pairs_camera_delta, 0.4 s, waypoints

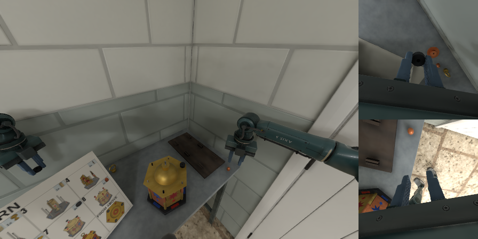R 251 187 562, 0 85 53, 91 22 -36, 31. L -547 188 476, -1 84 54, 24 -52 82, 23. Base. Camera 618, 0 -85 -53

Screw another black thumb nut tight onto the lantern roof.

R: position x=+0 y=+0 z=+0 | L: position x=+54 y=-58 z=-43 rotation rx=-0.3 ry=-15.7 rz=-9.7 grip=-10 | base forward=+0 left=+0 turn_left=+0.0
